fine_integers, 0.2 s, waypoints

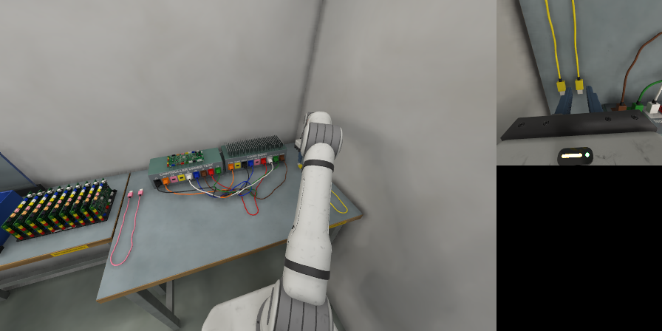R 647 -381 59, 0 1 -100, -1 100 1, 27. Base. Camera 5 125 644, 74 -23 -64, -30 -96 0
64710,-38061,5861,-216,31414,117,2664,0,0,0

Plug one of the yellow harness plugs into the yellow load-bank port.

64603,-38062,2720,-203,31413,124,2664,13,0,0
